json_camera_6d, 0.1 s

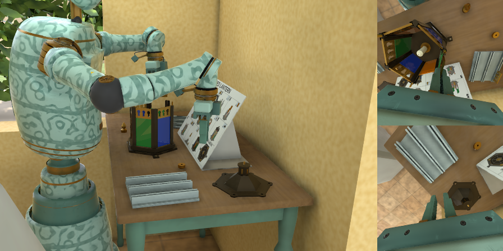R 45 37 1156, -2 96 30, 21 -28 93, 17. L -126 -148 1608, 7 96 26, 29 -27 92, 3. Base. Camera 1336, 2 -96 -29
{"right": {"position": [0.045, 0.037, 1.156], "rotation": [-0.977, -0.086, 0.197, 0.213, -0.284, 0.935], "gripper": 0.017}, "left": {"position": [-0.126, -0.148, 1.608], "rotation": [-0.956, -0.010, 0.294, 0.286, -0.268, 0.920], "gripper": 0.003}, "base": [0.000, 0.000, 0.000]}

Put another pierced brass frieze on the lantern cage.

{"right": {"position": [0.045, 0.037, 1.156], "rotation": [-0.977, -0.086, 0.195, 0.211, -0.283, 0.936], "gripper": 0.017}, "left": {"position": [-0.127, -0.143, 1.609], "rotation": [-0.956, -0.010, 0.295, 0.286, -0.269, 0.920], "gripper": 0.000}, "base": [0.000, 0.000, 0.000]}
